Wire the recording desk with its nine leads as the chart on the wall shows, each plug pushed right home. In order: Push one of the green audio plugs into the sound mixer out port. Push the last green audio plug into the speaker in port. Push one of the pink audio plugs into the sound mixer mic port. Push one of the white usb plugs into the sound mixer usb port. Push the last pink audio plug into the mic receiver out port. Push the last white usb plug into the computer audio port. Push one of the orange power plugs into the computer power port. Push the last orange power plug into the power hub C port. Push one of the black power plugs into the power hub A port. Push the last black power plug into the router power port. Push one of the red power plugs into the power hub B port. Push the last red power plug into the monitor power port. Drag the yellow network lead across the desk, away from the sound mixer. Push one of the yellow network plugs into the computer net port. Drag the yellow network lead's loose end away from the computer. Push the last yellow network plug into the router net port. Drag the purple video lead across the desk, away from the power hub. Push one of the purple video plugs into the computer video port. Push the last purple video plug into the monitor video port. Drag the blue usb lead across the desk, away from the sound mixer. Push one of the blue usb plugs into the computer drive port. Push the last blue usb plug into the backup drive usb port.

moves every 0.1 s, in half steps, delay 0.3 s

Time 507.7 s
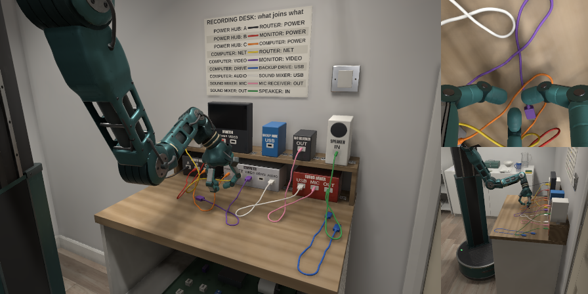C515 R494592464502600503400502493021t500481636i516509636m484509636e456548399

R503504499
R514522497500508500500
R526540492500514500500
R526546492500512500500
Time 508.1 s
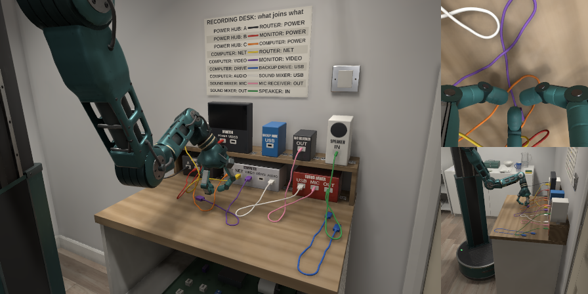C515 R492593462500600500400500492018t500482636i515508636m485509636e455549399

R516542496500508500500
R505536499
R501528498
R498520499
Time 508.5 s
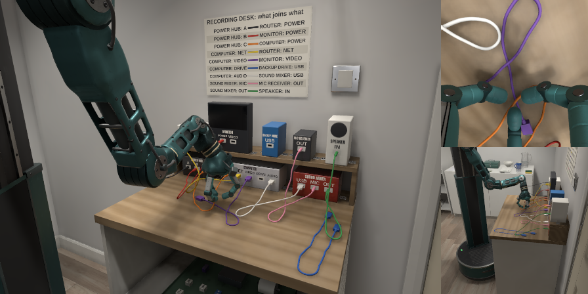C515 R496600461500600500400500499020t500481637i516509637m484509637e456549399

R500514500
hold
hold
hold
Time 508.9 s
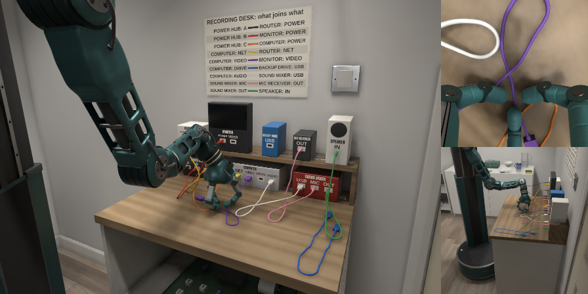C515 R496606461500600500400500500021t500481637i516509637m484509637e457549399

Rt500506500i496497500m504498501
hold
Rt500505500i495497500
R501504498t500505500i495497500m505497500
Rt500505500i495497500
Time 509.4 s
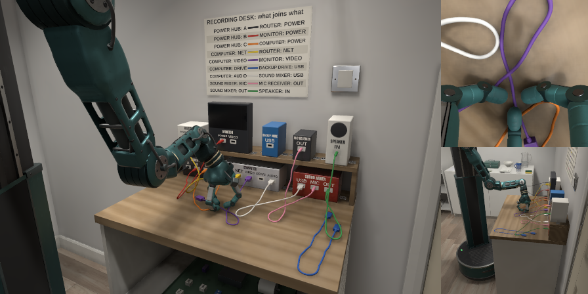C515 R496606461500600500400500500016t500484637i514508637m485508636e457549399

Rt500505500i495497500m500500499
Rt500505500i495497500m499501500
Rt500505500i495497500
Rt500501499i497498499
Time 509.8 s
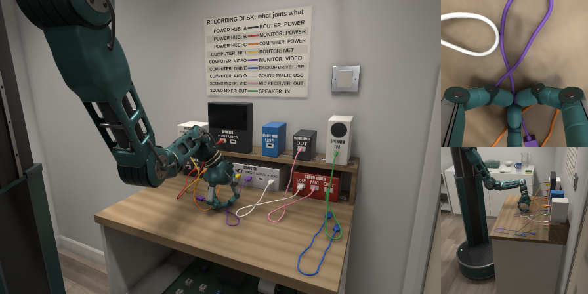C515 R496606461500600500400500500006t500490637i509505637m489507637e457548399

Rt500506495i492495493m507496496
Rt500511491i486492487m513492490
Rt500515488i481489482m517490486
R503504483500504500500m513493490
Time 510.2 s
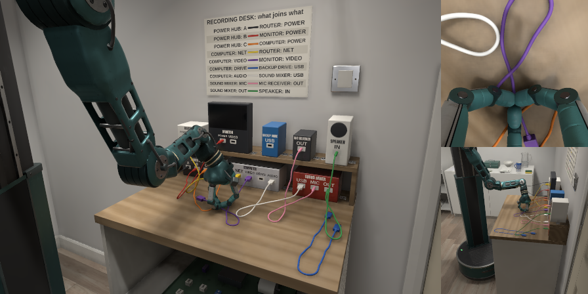C515 R496606461500600500400500500003t500492638i507504638m488507636e457548399

R510504459500510500500t500514489
R513504440497516501500
R509502433497518501500t500513490i483490484m513492488
R500502433497518501500
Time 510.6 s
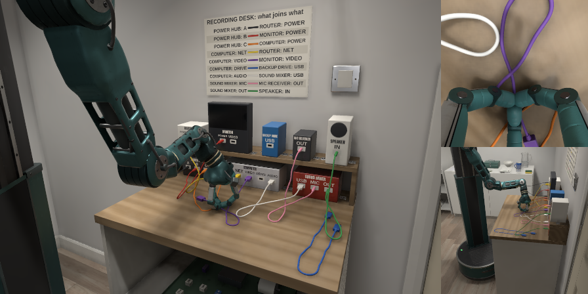C515 R497607459500600500400500502000t500495636i505503636m493504634e456550396

R491502434500516500500
R482502436500514500500
R477502437500514500500
R473502440497512501500
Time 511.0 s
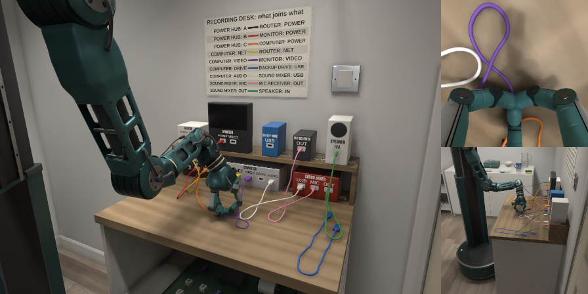C515 R498607448500600500401500513000t500494636i505503636m493504634e455552390

R469500442497512501500
R464500444499512502500
R461500449500512500500
R460502450500512500500
